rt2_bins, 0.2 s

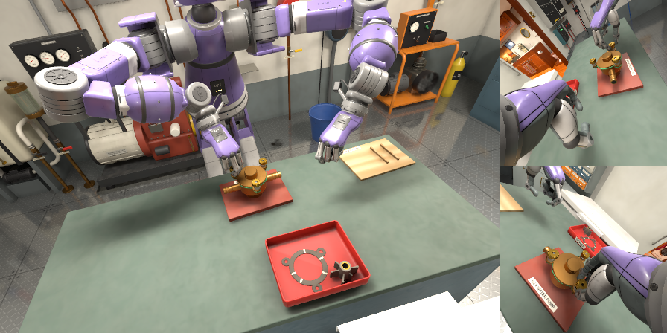R 384 -41 113, -1 1 -100, 95 32 -1, 16, tips 15 31 124, 24 62 126, 6 62 124, -10 40 61. L 470 225 122, 0 0 -100, -42 91 0, 16, tips 17 -25 107, 17 -68 108, 6 -43 74, -10 -40 66. Base. Camera 952 -94 607, -74 14 -66, 28 95 -12

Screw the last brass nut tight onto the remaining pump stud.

0 128 128 128 129 128 44 254 128 129 128 128 128 128 128 128 128 128 128 127 128 128 128 128 128 128 214 128 128 128 128 128 128 128 128 128 128 128 128 128 128 128
